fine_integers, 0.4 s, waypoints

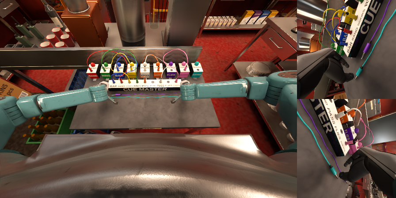R 435 -251 61, 3 -48 -88, 100 6 0, 12, tips 15 28 124, 15 67 126, 6 43 74. L 426 295 60, 1 48 -88, -100 3 0, 12, tips 15 -28 124, 16 -66 125, 7 -44 74. Base. Head 0 62. Camera 93 0 611, 47 0 -88, 0 -100 0
43464,-25104,6074,18776,19883,-4844,1228,1505,2755,12432,1524,6663,12556,621,4304,7375,42620,29481,5968,-19119,19645,4922,1191,1543,-2777,12397,1553,-6574,12512,659,-4364,7393,0,0,0,-12,10837

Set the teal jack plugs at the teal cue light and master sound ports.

43249,-24871,1044,16814,18164,-7008,1326,1503,2680,12465,1502,6657,12554,615,4315,7399,42402,29334,980,-17240,17913,7167,1183,1623,-2840,12390,1578,-6591,12506,656,-4371,7412,-1,0,0,-12,10809
